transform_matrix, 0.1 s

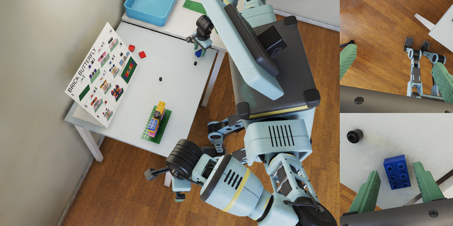R 201 -463 775, -1 0 -100, 59 -81 0, 50. L 386 355 1176, 0 0 -100, 0 -100 0, 110. Base. Camera 458 553 2023, -6 -45 -89, -100 2 5
right matrix: 0.810 0.586 -0.008 0.201 0.586 -0.810 -0.001 -0.463 -0.007 -0.004 -1.000 0.775; gripper: 0.050
left matrix: 1.000 0.002 -0.002 0.386 0.002 -1.000 0.000 0.355 -0.002 0.000 -1.000 1.176; gripper: 0.110
base: 0.000 0.000 0.000

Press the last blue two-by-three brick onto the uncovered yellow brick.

right matrix: 0.808 0.589 -0.009 0.201 0.589 -0.808 -0.001 -0.463 -0.008 -0.004 -1.000 0.762
